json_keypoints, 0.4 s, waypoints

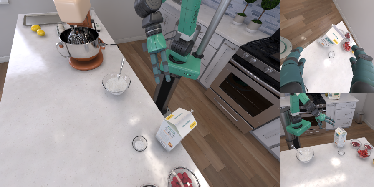R 543 -62 317, 37 48 -80, 89 8 46, 126, tips 18 -74 147, 18 74 147, -18 74 147, -18 -74 147. Camera 942 -56 652, -62 -14 -77, -32 94 9
{"arm": {"points": [498.6, -120.1, 412.9, 478.1, -68.2, 284.0, 607.5, -56.8, 350.8], "thumb": [18.4, -73.8, 146.7], "index": [18.4, 73.7, 146.7], "middle": [-18.4, 73.7, 146.7], "ring": [-18.4, -73.7, 146.7]}}

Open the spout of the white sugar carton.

{"arm": {"points": [537.6, -65.7, 393.1, 548.2, 18.0, 280.8, 666.3, -42.7, 341.7], "index": [18.4, 73.6, 146.7]}}
